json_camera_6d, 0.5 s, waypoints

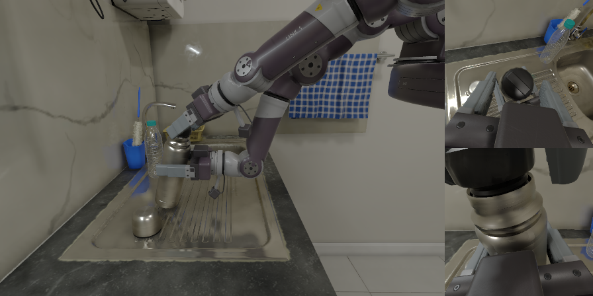R -151 37 648, -100 -2 1, 2 -45 89, 70. L -94 -49 601, -70 43 57, 49 -29 82, 72. Camera 364, -3 -95 -30
{"right": {"position": [-0.151, 0.037, 0.648], "rotation": [0.016, -0.893, -0.449, 0.016, -0.449, 0.893], "gripper": 0.070}, "left": {"position": [-0.094, -0.049, 0.601], "rotation": [-0.521, -0.854, 0.005, 0.489, -0.293, 0.822], "gripper": 0.072}}

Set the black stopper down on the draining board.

{"right": {"position": [-0.151, 0.037, 0.648], "rotation": [0.016, -0.893, -0.450, 0.016, -0.449, 0.893], "gripper": 0.060}, "left": {"position": [-0.094, -0.049, 0.601], "rotation": [-0.501, -0.865, 0.037, 0.518, -0.265, 0.813], "gripper": 0.060}}
